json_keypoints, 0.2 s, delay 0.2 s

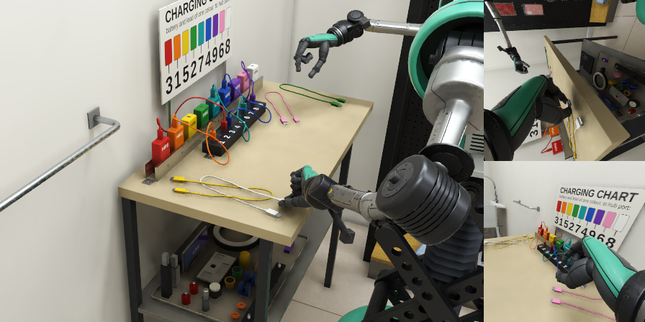R 456 -304 163, 7 62 -78, 79 45 42, 14, tips 15 26 124, 15 67 125, 6 44 74, -10 41 66, -21 39 60. L 338 142 22, 78 -15 -61, 18 98 0, 2, tips 15 -34 124, 16 -58 126, 7 -44 67, -10 -42 60, -21 -41 54. Base. Camera 17 1188 744, 33 -80 -50, -91 -40 4
{"right": {"points": [448.3, -378.4, 256.7, 442.8, -311.7, 155.7, 469.6, -296.4, 170.1], "thumb": [14.8, 26.5, 124.3], "index": [15.4, 67.3, 125.2], "middle": [6.3, 43.8, 74.4], "ring": [-9.8, 40.6, 66.1], "little": [-21.4, 39.1, 59.7]}, "left": {"points": [245.0, 159.7, 95.9, 340.2, 152.8, 22.4, 336.2, 131.3, 22.4], "thumb": [14.8, -34.1, 124.4], "index": [15.7, -57.7, 126.3], "middle": [6.6, -44.2, 67.5], "ring": [-9.6, -41.7, 60.3], "little": [-21.3, -40.6, 54.0]}, "base": [0.0, 0.0, 0.000]}

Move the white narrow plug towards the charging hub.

{"right": {"points": [448.4, -378.4, 256.8, 442.9, -311.7, 155.8, 469.7, -296.4, 170.2], "thumb": [14.9, 26.4, 124.2], "index": [15.2, 67.6, 125.2], "middle": [6.1, 43.9, 74.4], "little": [-20.8, 39.1, 59.1]}, "left": {"points": [245.3, 159.2, 97.0, 340.6, 151.4, 23.8, 337.0, 131.7, 23.9], "thumb": [15.7, -41.7, 122.4], "index": [16.8, -50.5, 124.1], "middle": [6.6, -44.2, 67.6], "ring": [-9.6, -41.8, 60.4], "little": [-20.9, -40.7, 53.8]}, "base": [0.1, 0.0, 0.000]}
